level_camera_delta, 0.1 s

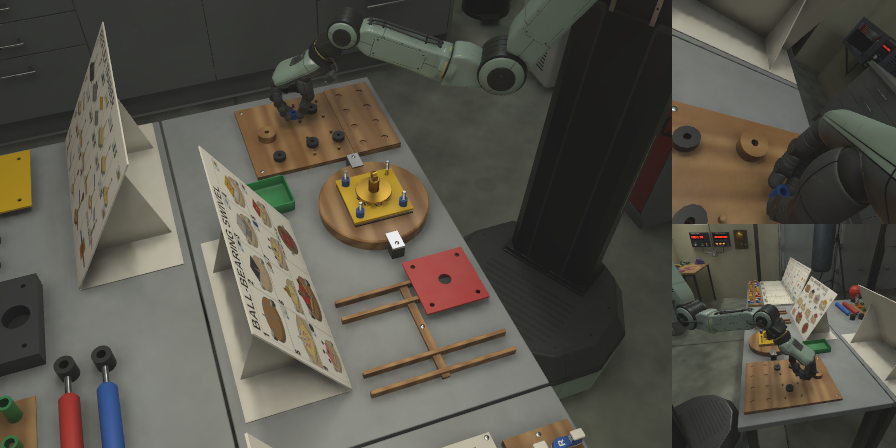R -118 1028 1267, 0 100 0, -98 0 20, 8, tips 20 43 148, 31 68 150, 8 70 149, -14 49 74. Base. Camera 1071, -1 75 66, 100 2 0

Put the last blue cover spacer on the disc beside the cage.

R507457493500500500492t500508498i499495498m500496499r500501497 B500500500
